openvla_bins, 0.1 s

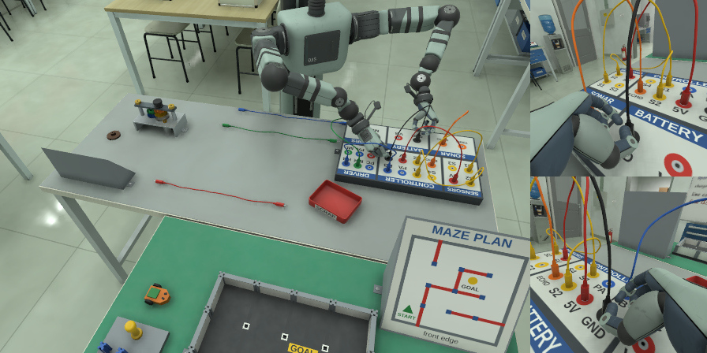R 422 -80 1236, 72 55 42, -3 63 -78, 2, tips 19 29 88, 15 50 91, 6 38 53, -8 36 47. L 560 -154 1295, -42 88 21, -68 -46 57, 2, tips 19 -29 88, 16 -51 92, 5 -38 53, -9 -37 46. Base. Camera 925, -5 -68 -73

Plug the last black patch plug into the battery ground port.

122 118 119 128 125 129 39 127 126 128 128 131 128 128 128 130 128 128 130 129 114 118 130 125 122 39 127 130 129 128 125 128 128 128 130 128 129 130 128 128 128
